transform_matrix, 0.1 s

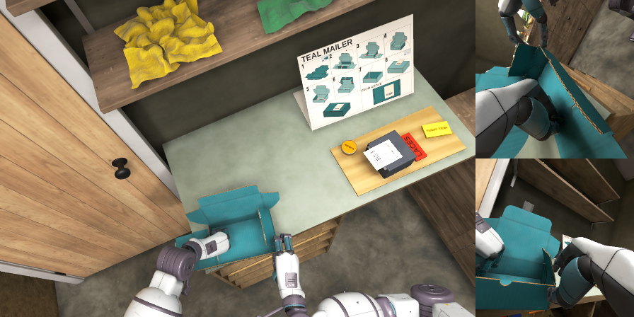R 544 127 79, 68 1 -74, 68 -40 62, 37, tips 21 31 152, 29 88 154, 6 88 154. L 660 321 24, 50 13 -86, 0 99 15, 0, tips 18 -46 153, 29 -63 152, 6 -65 153. Base. Camera 335 148 1200, 44 0 -90, -29 -95 -15
right matrix: 0.289 0.677 0.677 0.544 0.916 -0.402 0.012 0.127 0.280 0.616 -0.736 0.079; gripper: 0.037; thumb: 0.021 0.031 0.152; index: 0.029 0.088 0.154; middle: 0.006 0.088 0.154
left matrix: -0.867 -0.004 0.498 0.660 0.072 0.989 0.132 0.321 -0.493 0.150 -0.857 0.024; gripper: 0.000; thumb: 0.018 -0.046 0.153; index: 0.029 -0.063 0.152; middle: 0.006 -0.065 0.153
base: 0.000 0.000 0.000

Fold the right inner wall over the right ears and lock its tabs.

right matrix: 0.251 0.697 0.671 0.553 0.932 -0.360 0.025 0.128 0.260 0.619 -0.741 0.076; gripper: 0.026; thumb: 0.022 0.037 0.151; index: 0.030 0.084 0.153; middle: 0.006 0.084 0.154
left matrix: -0.877 -0.002 0.480 0.661 0.072 0.988 0.136 0.325 -0.474 0.154 -0.867 0.005; thumb: 0.024 -0.070 0.144; index: 0.029 -0.054 0.148; middle: 0.007 -0.059 0.151
